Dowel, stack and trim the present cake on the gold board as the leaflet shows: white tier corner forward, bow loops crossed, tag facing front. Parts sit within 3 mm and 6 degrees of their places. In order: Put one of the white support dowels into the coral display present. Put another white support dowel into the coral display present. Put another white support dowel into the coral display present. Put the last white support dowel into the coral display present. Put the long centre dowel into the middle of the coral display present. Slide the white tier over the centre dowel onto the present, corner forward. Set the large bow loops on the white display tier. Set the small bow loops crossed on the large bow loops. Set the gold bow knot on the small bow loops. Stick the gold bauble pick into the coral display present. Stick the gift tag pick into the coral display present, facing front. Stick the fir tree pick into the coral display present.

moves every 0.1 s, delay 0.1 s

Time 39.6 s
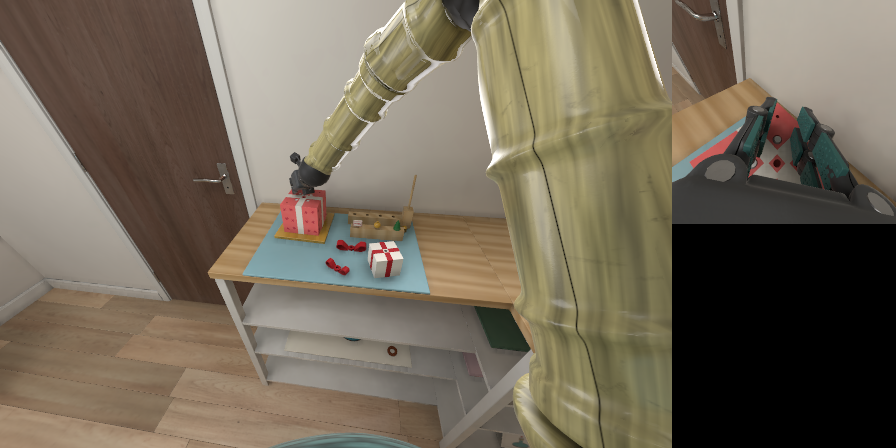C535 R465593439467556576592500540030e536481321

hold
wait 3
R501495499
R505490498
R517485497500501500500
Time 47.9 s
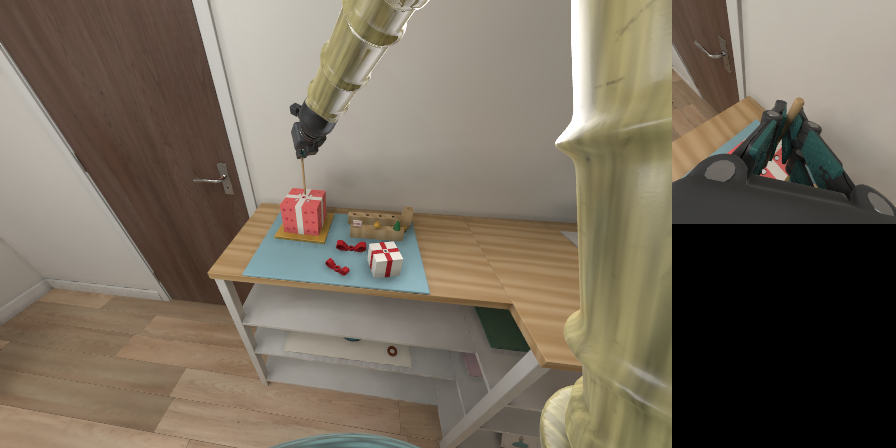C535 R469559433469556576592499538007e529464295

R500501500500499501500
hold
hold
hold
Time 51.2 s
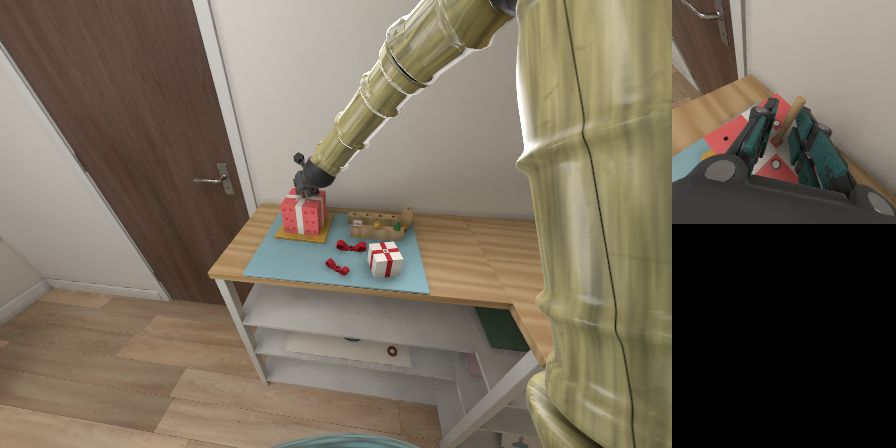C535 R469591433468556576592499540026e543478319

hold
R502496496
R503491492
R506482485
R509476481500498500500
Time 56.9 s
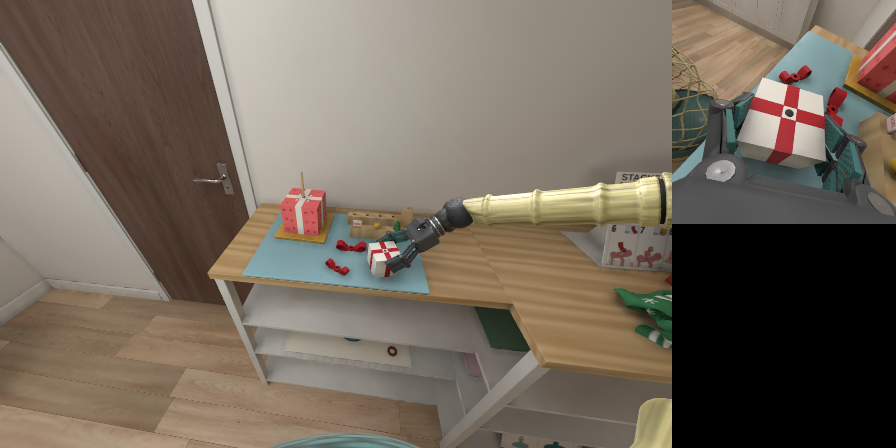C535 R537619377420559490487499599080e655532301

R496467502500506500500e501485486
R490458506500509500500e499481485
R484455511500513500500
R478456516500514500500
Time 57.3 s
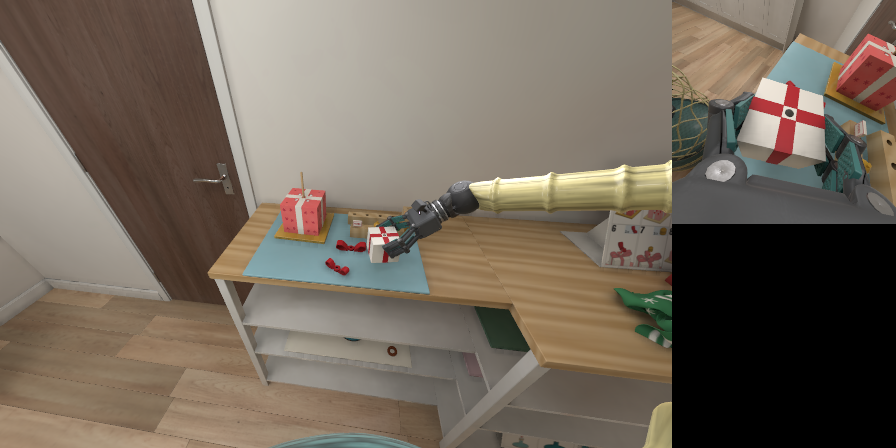C535 R533602380419559501501500600080e653523295

R475459519501514500500
R472462522501515500500
R470465523500515501500
R468467524500515501500e467466507
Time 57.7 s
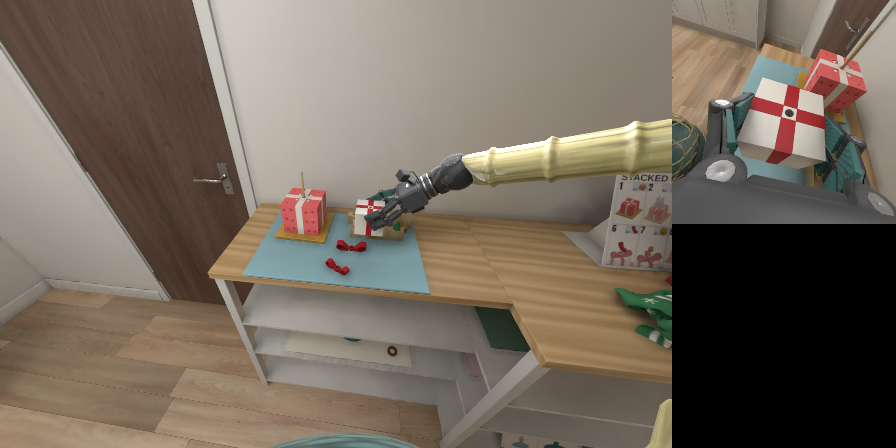C535 R521586389422559519523500597080e642506296

R466469526501515500500e462464508
R465471527501515500500e456463508
R464473528500515500500e451463508
R464474528500515500500
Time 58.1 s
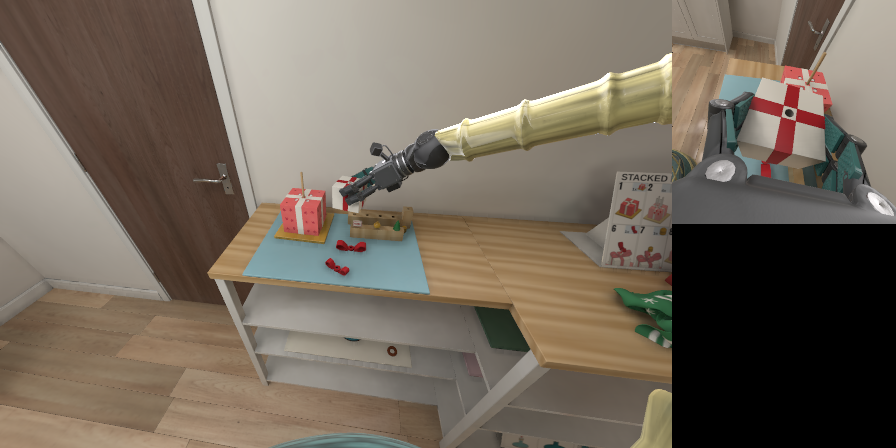C535 R506573401428560536544500590080e623490300

R463475529501515500500
R462479528501515500500
R462480529501515500500
R462483530501515500500
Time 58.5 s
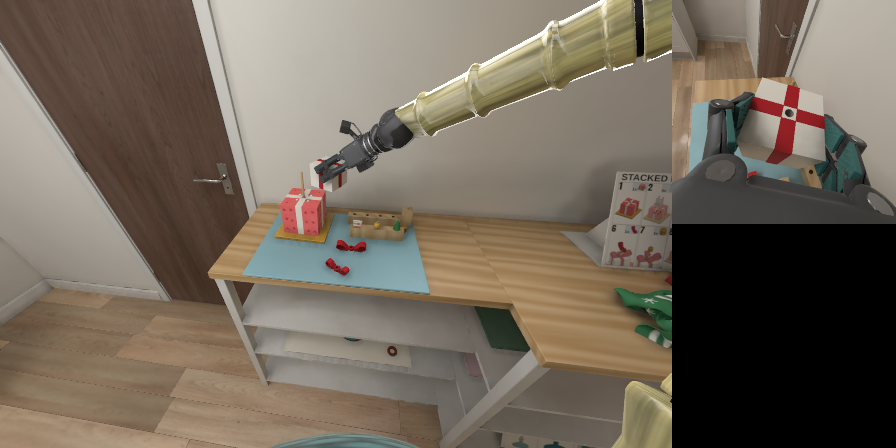C535 R491564414438560551563499578080e595475302

R462485530501515500500
R464490527501513500500
R468495524501512500500
R476502520501510500500
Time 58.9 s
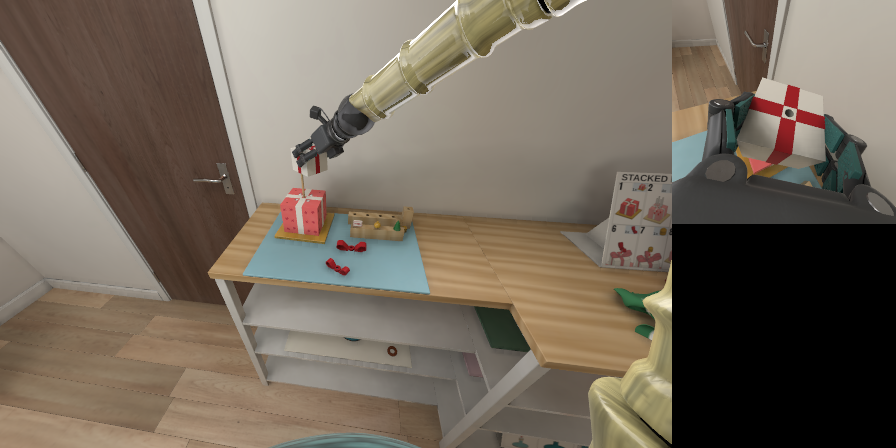C535 R476559426449559563577499564080e564467302

R482506514500507500500
R489508509500505500500
R496507504500503500500
R499503500
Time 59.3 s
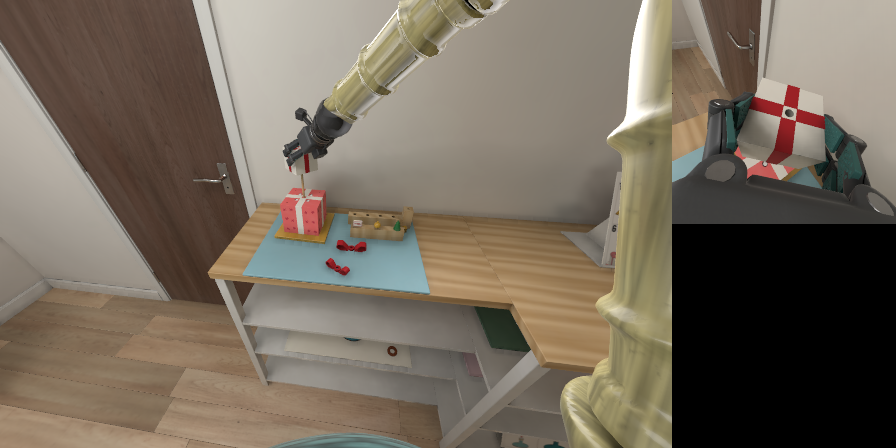C535 R470562431455559566582499557080e551467304

R500500499
R500499500501500500500
hold
hold
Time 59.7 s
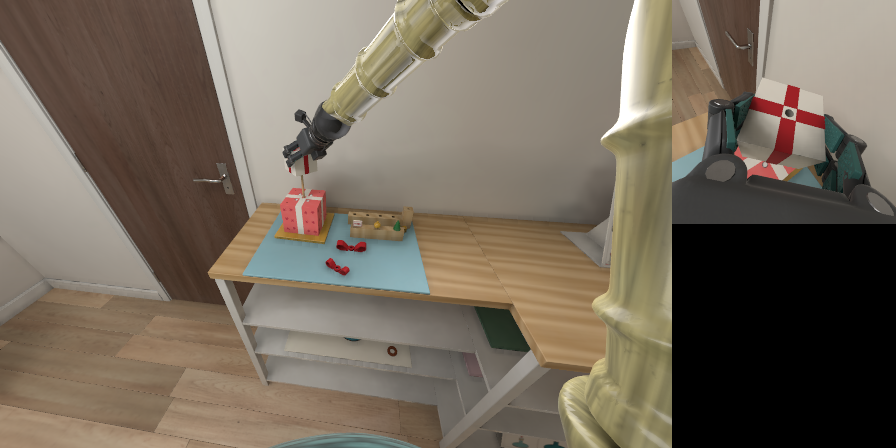C535 R470563431455559567582499557080e551467304

hold
hold
R500501499
R500502499501500501500
R500504499
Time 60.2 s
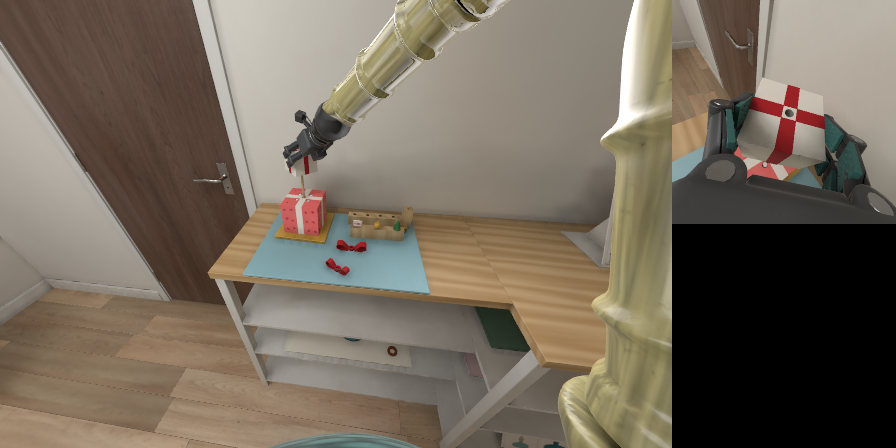C535 R470563431454558567582499557080e552468305

R501506499
R500509499
R500512500
R500522500
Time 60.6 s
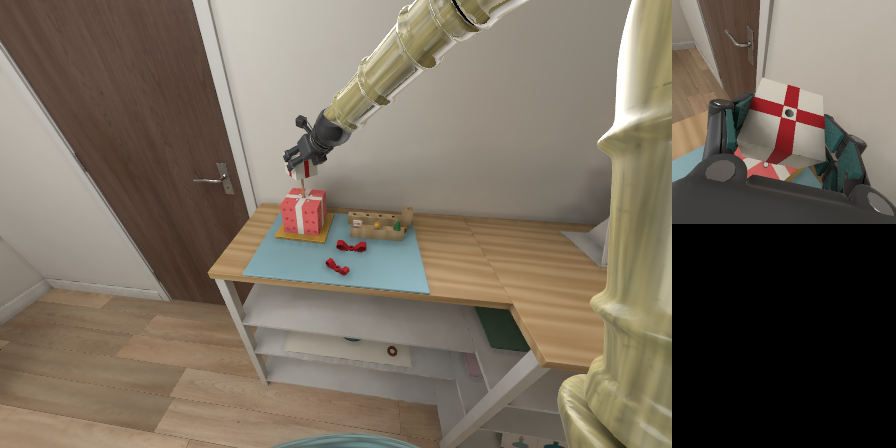C535 R470567431454558567582499557080e554469307

R500531500
R500535500
R500533500
R500527499e502512517
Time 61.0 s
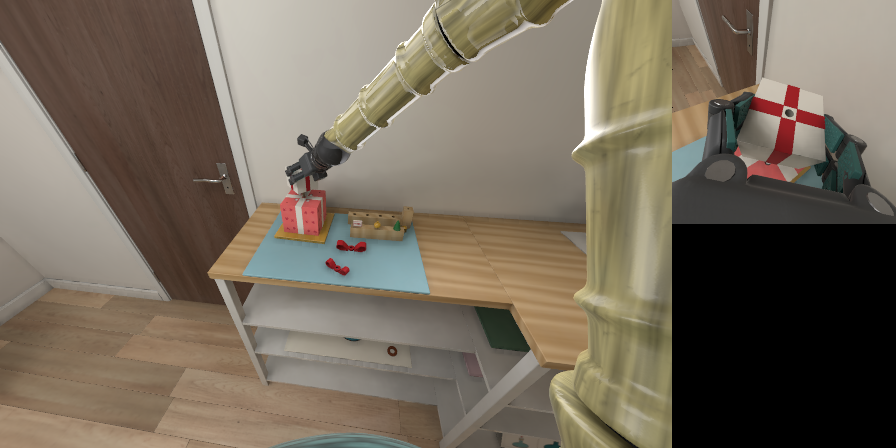C535 R470582431454558567582499557080e557476317

R500519499e500508511
R500512499e501506507
R500507499e501504505
R500502499e501501502
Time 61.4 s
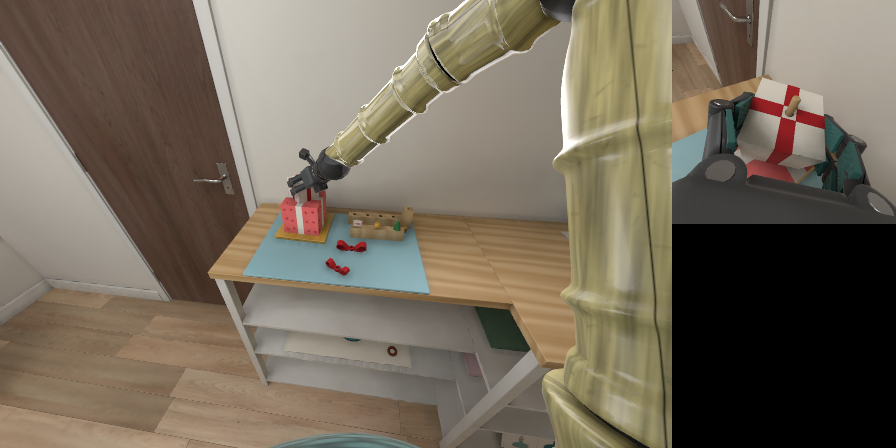C535 R470589431454558567582499557080e557479320

R500500499e500501501
Re500501500
hold
R500500500500500500518
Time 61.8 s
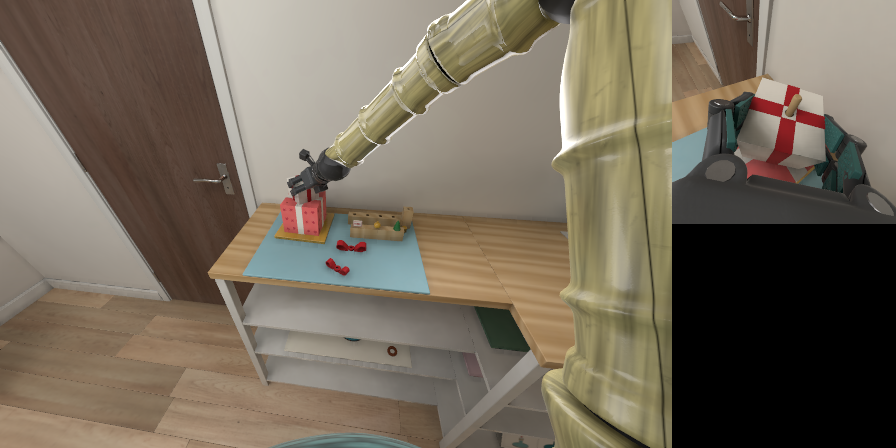C535 R470588431454558567582499557080e557479320

hold
hold
hold
R499500499
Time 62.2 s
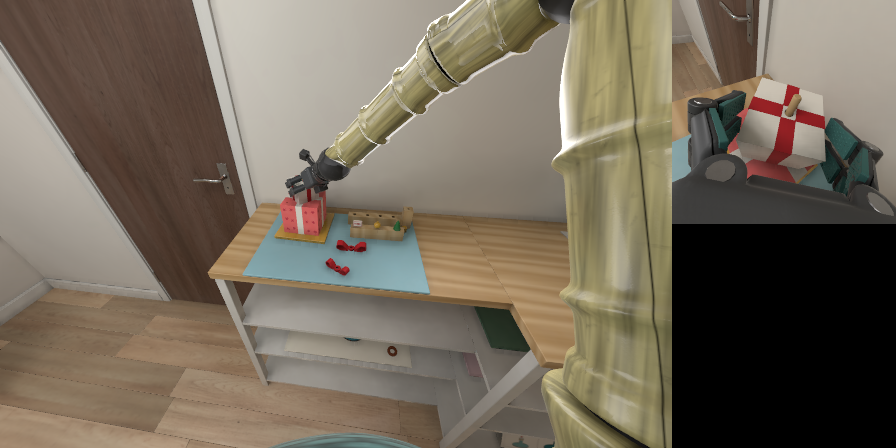C535 R470589431454558567582499557098e557479321

hold
hold
R500500500
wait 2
R500495500
R500488500
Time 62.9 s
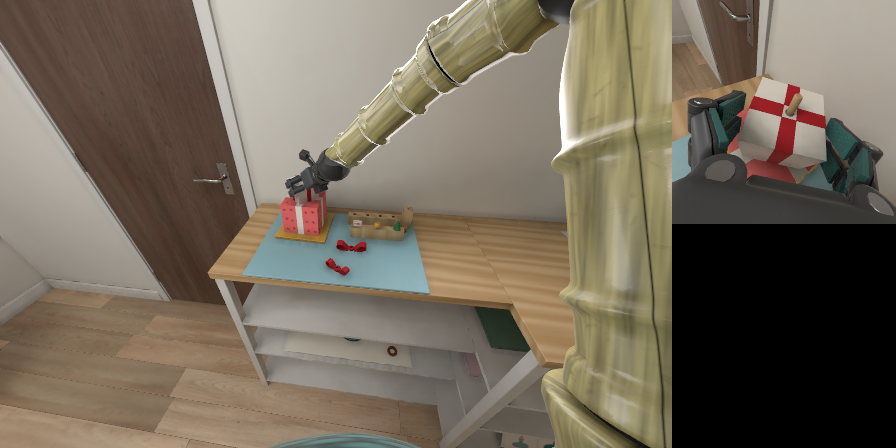C535 R470589431454558567582499557098e557479320

R500478499500502500500
R501471498500503500500
R506470494500505500500
R512477489500508500500
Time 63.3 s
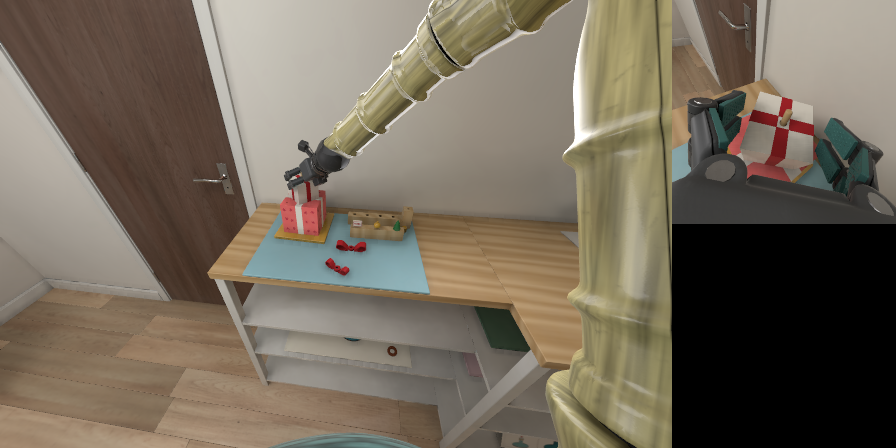C535 R471579430456558569584499554098e553472311

R521488483500510500500
R528500477500511500503
R533513474500512500500
R534522473500514499504
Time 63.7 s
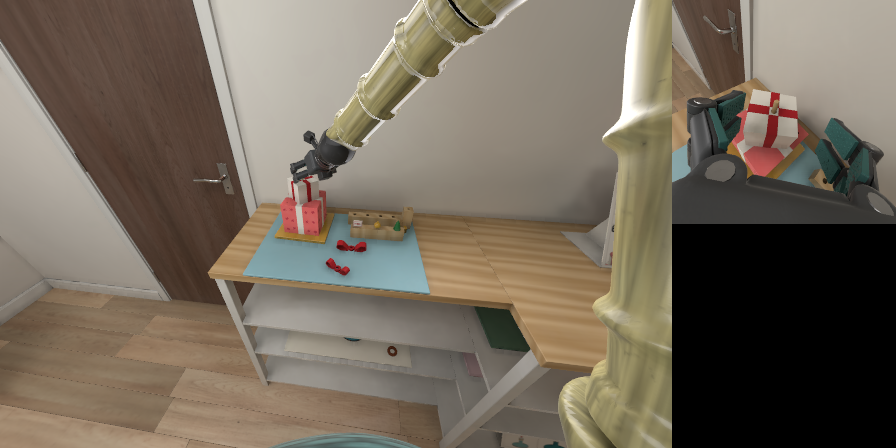C535 R481575422467557575591500541101e549465299

R533529473500515499500e494495491
R531532473500515500504e504500502
R532535476500514500500e501504507
R530538478499514500500e506508515
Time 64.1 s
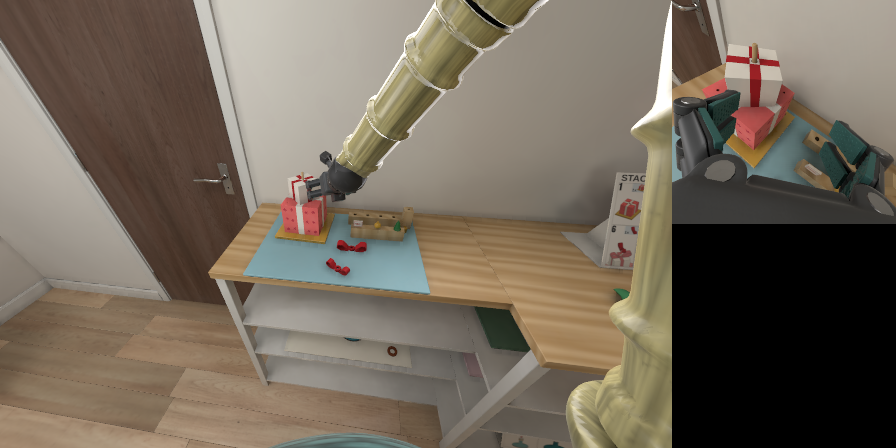C535 R496587410483557580598500520109e549464298

R525540478499515499503e503512522
R524541480500514499500e495514524
R520540484500513499500e502519531
R515537488500512500500e504522533
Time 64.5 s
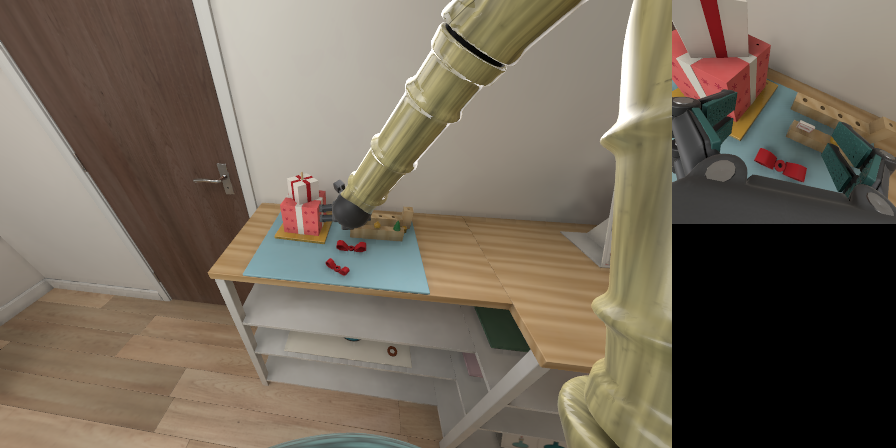C535 R507604401500557582600500500112e552470309

R510531493500509500500
R505525495500507499500
R502516497500505499500
R501510498500503500500
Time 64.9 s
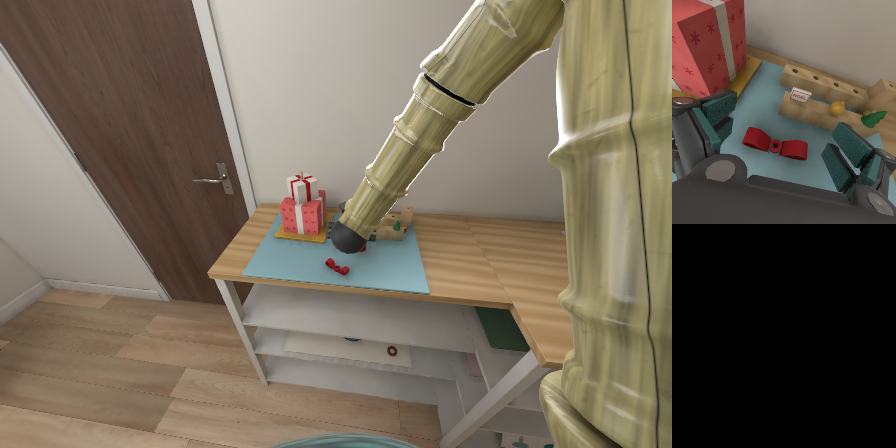C535 R511617398511557581599499487112e549477318

hold
R500501500
hold
hold
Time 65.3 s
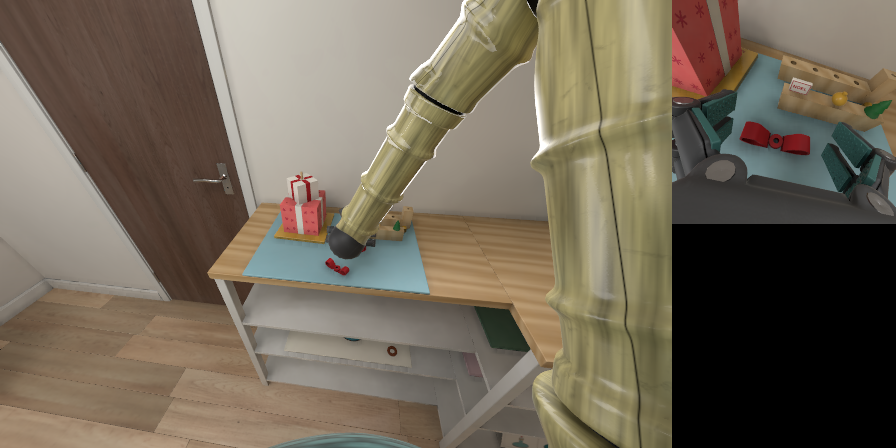C535 R511618398512557581599500485112e548478319

hold
hold
hold
R500504502
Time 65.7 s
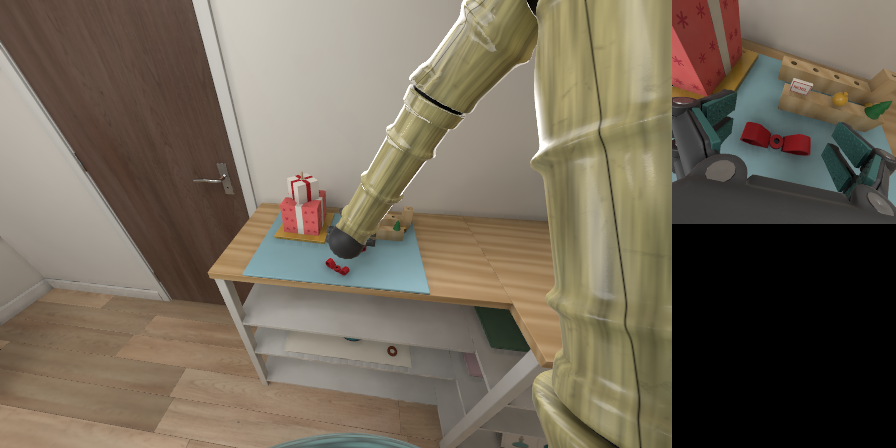C535 R511618398512557581599500485112e548478319

R501510505500499500500
R502515508
R502518509500499500500e499514517
R501515506
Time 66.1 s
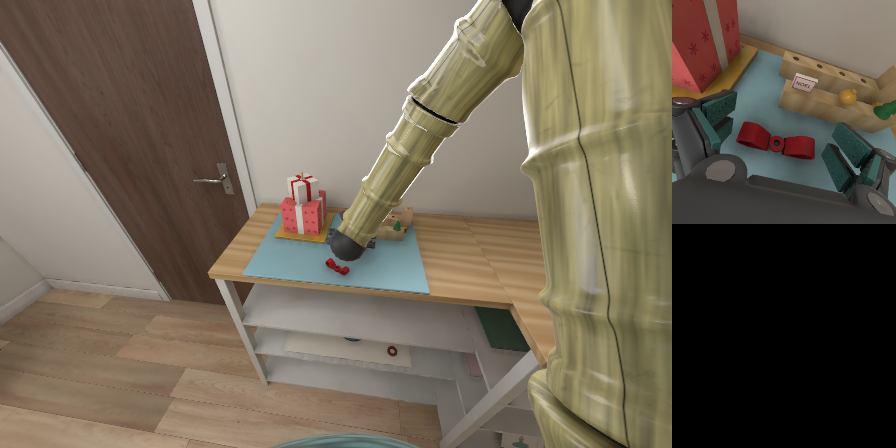C535 R512624401511557581599500487112e549483325

R500509503
R501504501
R501501500
hold
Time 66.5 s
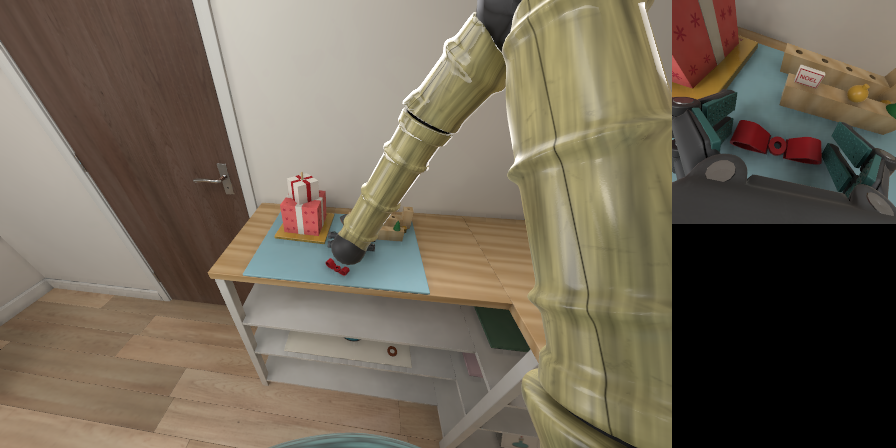C535 R512627402511557581599500487112e549485328

R499500499500500500487
hold
R500500500
hold
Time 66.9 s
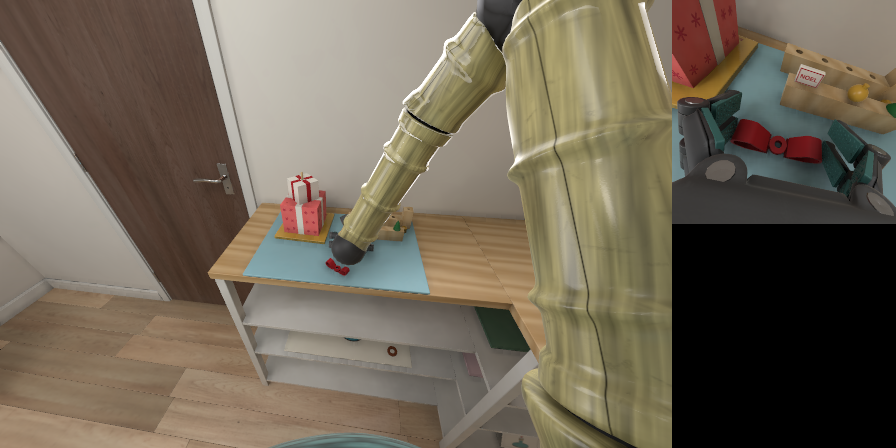C535 R512627402511557581599500487104e549485328

hold
R500500500500500500494
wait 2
R500494500
R499487500500499500500
R497475501500496500500e508483481
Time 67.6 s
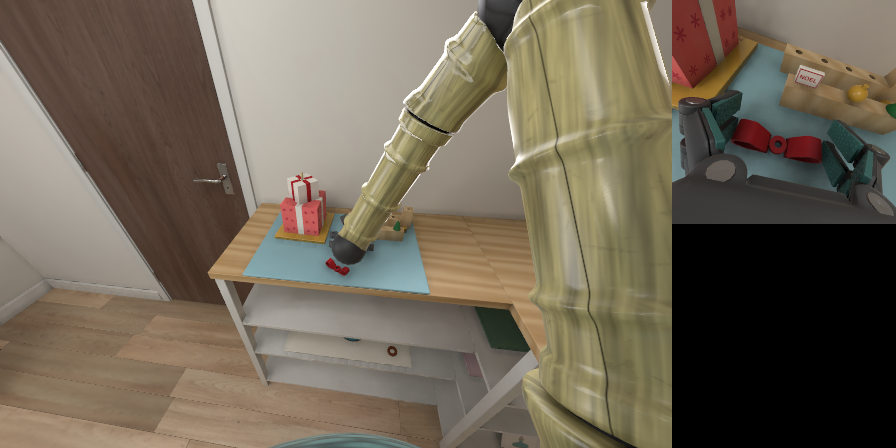C535 R512625402511557581599500487104e550483325

R495465503500492500500e513477472
R490457506500489500500
R485451510500487500500
R480451514500487500500e514478468
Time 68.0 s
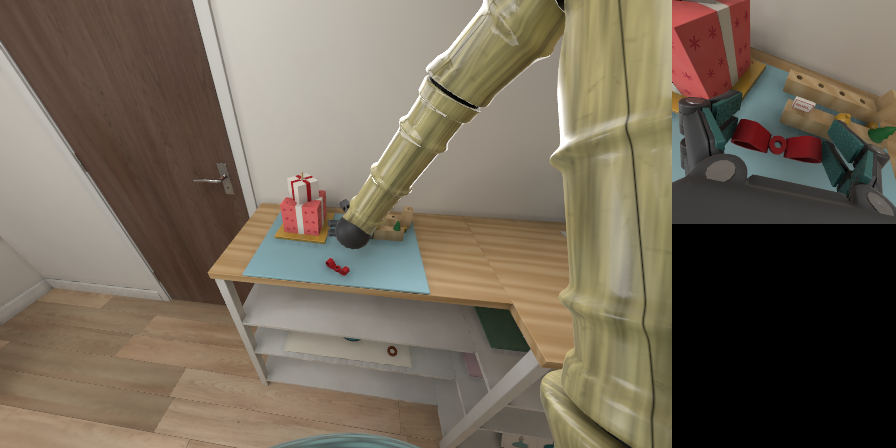C535 R509609404500557582600499500104e557473312

R476454517500487500500e507483473
R472457520500486500500e504488480
R470460522500486500500e502492486
R468463524500486501500e499496492
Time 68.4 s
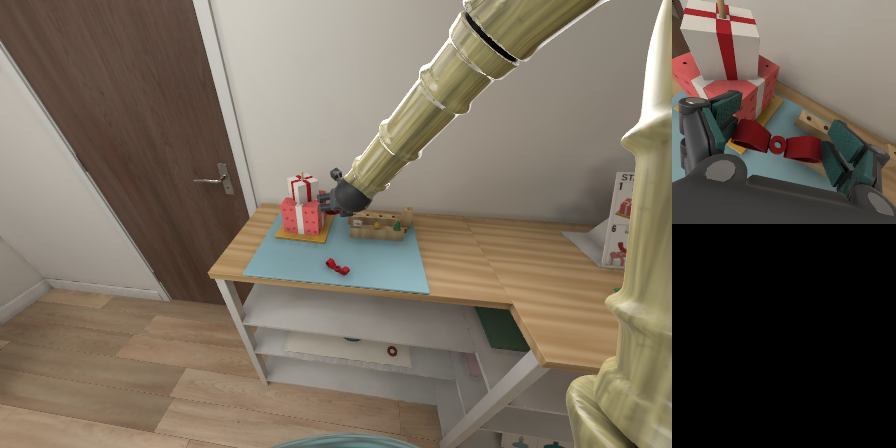C535 R498590412484557580598499520104e557467302

R466465525500486501500e497499498
R464468526501486500500
R464471527501487500500
R466477526500488500500
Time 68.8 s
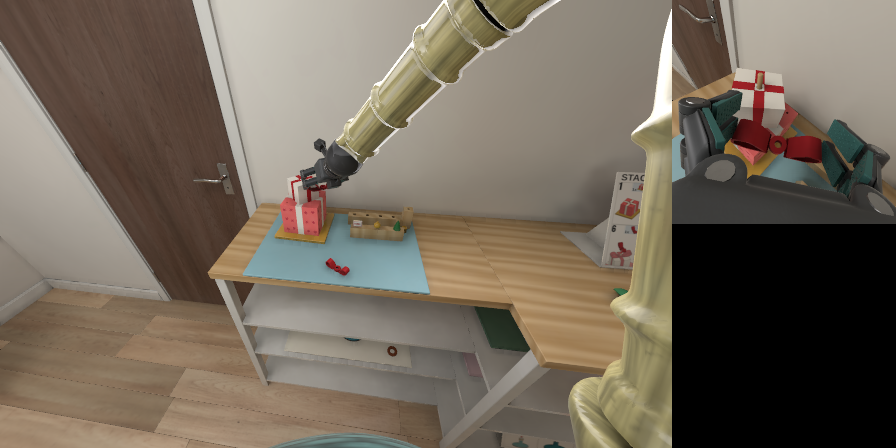C535 R483575423468557575592499540104e553467303

R468482524500489501500
R472488520500491501500
R479494516500493501500
R486500510501495501500
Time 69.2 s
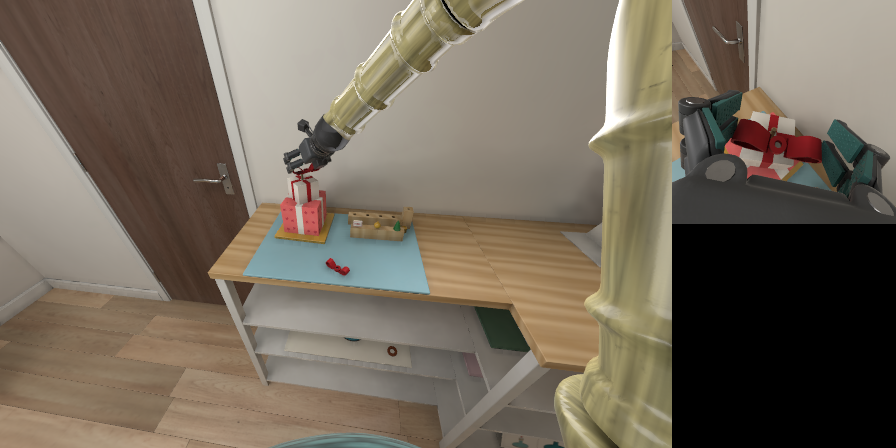C535 R470568433457558569585499553104e550470308

R492503506501497500500
hold
R499501500
hold
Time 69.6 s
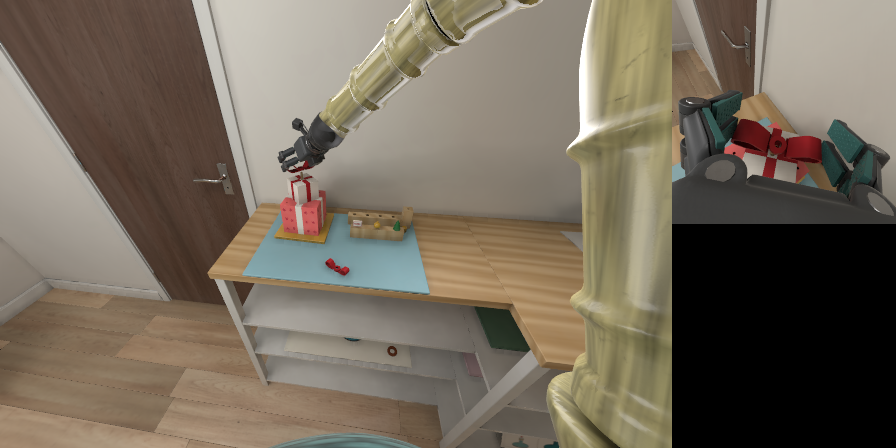C535 R467568435454557568583499556104e551472311

hold
hold
hold
hold
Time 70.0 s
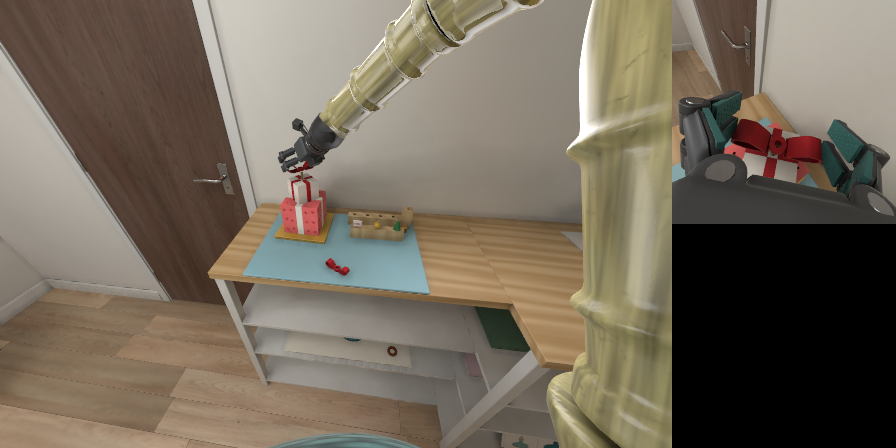C535 R467569435454557568583499556104e551472311

R500502500499500500500
R501505500
R501506500
R500507500
R500508499
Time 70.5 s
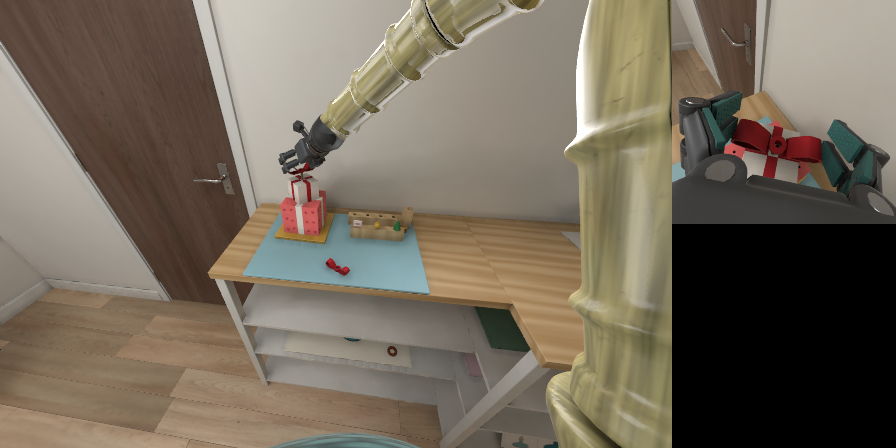C535 R467571435454558567583500556104e551473313

R500509499
R500511500
R500512500
R500510500
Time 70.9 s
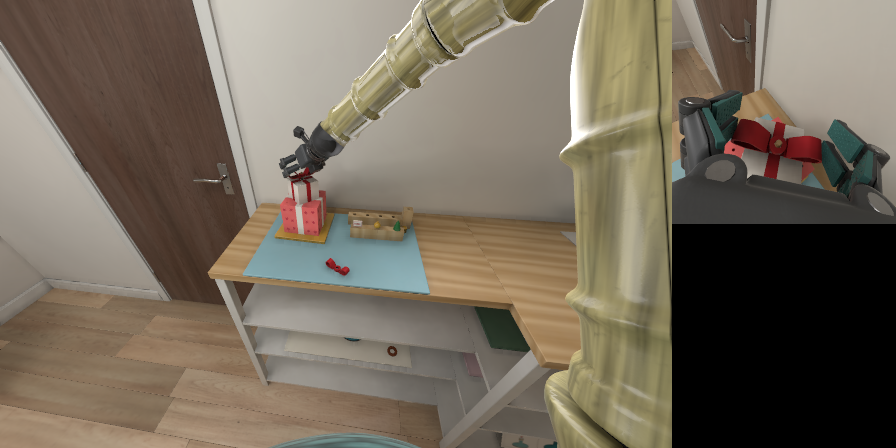C535 R467575435454558567583500556104e553475316

R500506500
hold
R499502499
hold
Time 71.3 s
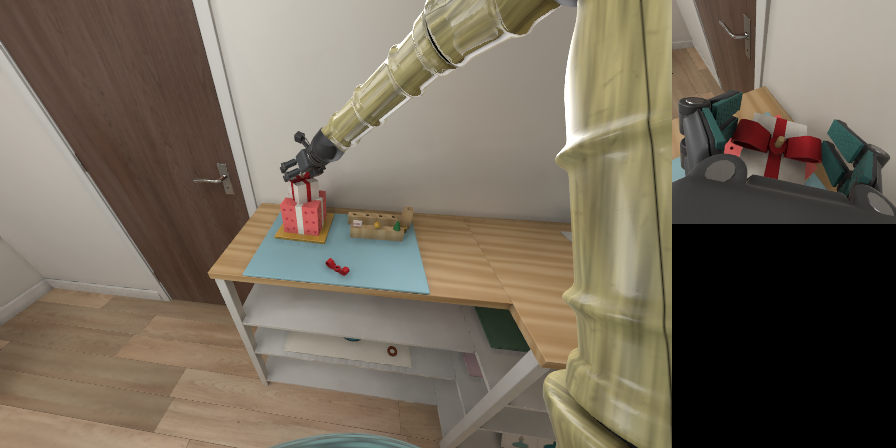C535 R467577435454558568583500556104e554476317

hold
R499502500499500500510
hold
hold
hold
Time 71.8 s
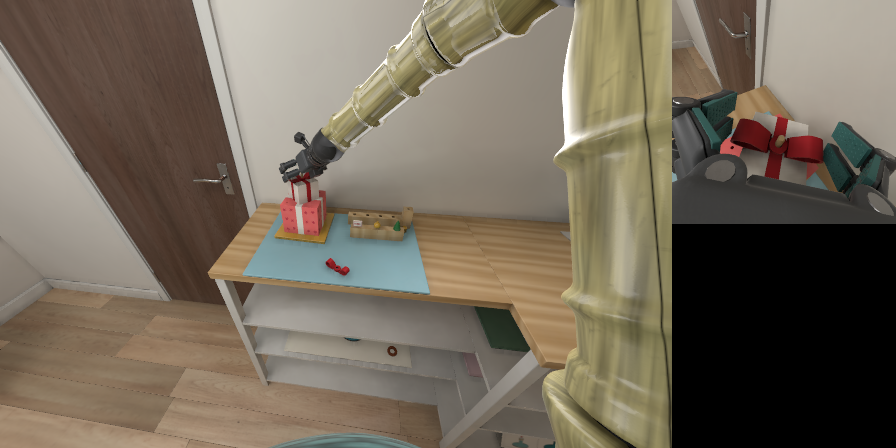C535 R467578435454558567583500556112e554476317

hold
hold
hold
hold
R500494499
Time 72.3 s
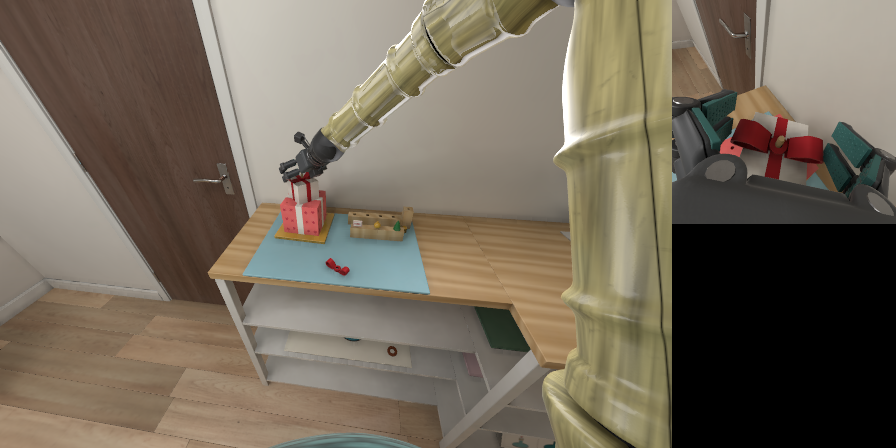C535 R467578435454558567583500556112e554476317

R500489499
R502485496500499500500
R504485492
R511491483500498500500
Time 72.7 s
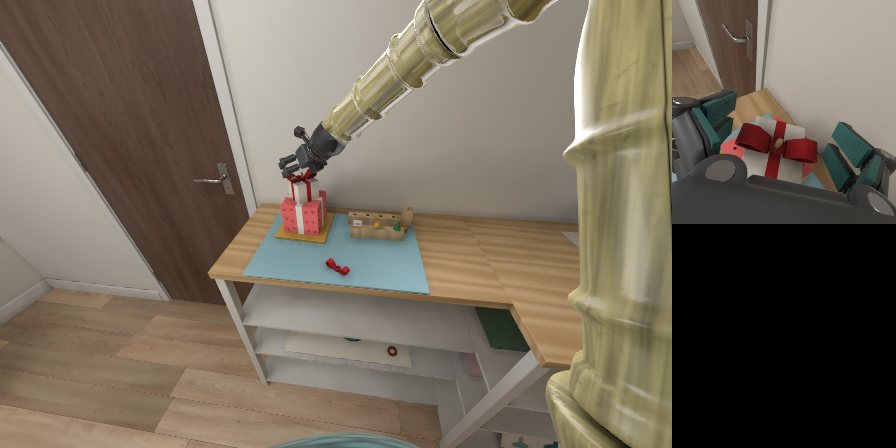C535 R468572434454558567582500557112e554473313

R516500472500497500500
R522508463500496500500
R524512459500495500492
R524516457500495500500
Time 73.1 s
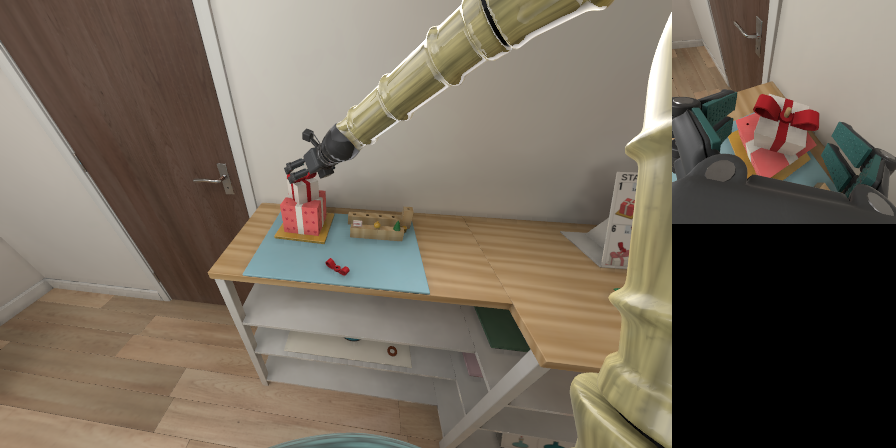C535 R477574419450558564579500561110e572472309

R524519457500495500477e548507492
R524520457499494500500e545509492
R524522457499494499475e547512493
R524523459499495499500e546515495
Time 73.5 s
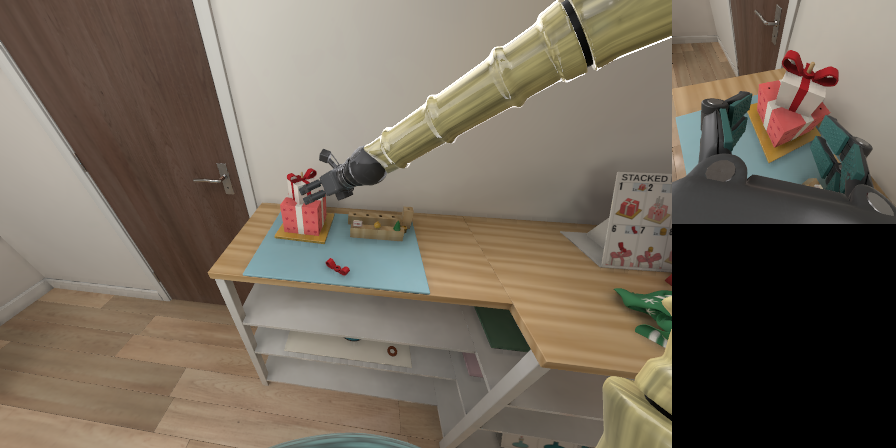C535 R487583400445558560574499567076e594476305

R523525460499495500475e544518495
R522527460500495500500e543520496
R522529461500495500488e541523498
R521531464499495500500e539526501
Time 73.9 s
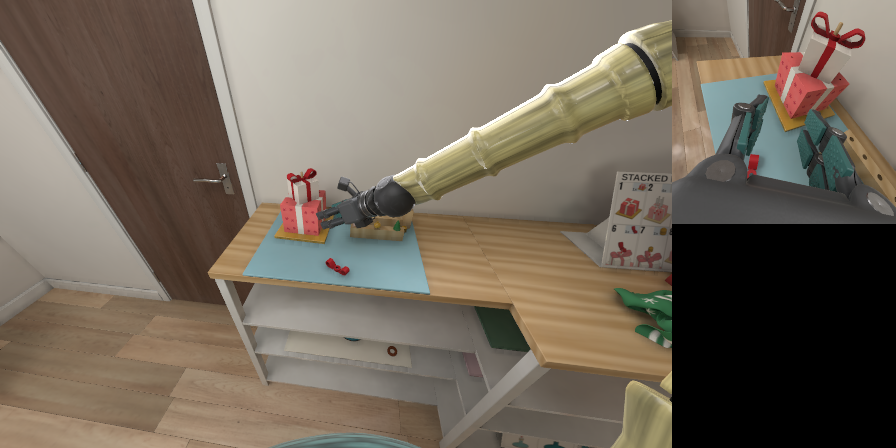C535 R497594382441558556569499572045e613485303

R519534466499495499500
R516534472500495499500
R512532478500495500500
R508529485499496500500
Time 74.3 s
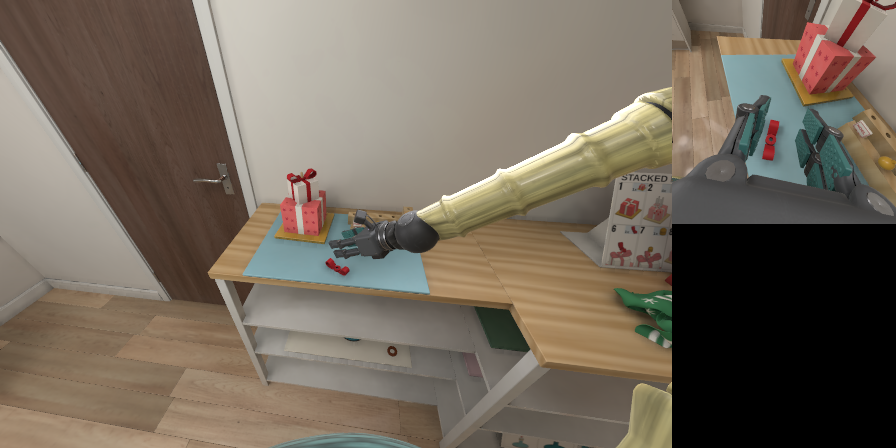C535 R505609370437558552563499577046e628499306

R505525491
R502517495
R501510497500499500500
hold
